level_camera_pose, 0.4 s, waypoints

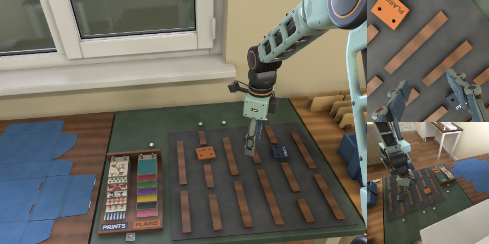R 181 619 674, -1 100 1, 42 0 91, 68. Camera 703, -3 62 78, 100 5 0
R545655418499600501542500591068

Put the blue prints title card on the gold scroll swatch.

R572661422500600501509499600068
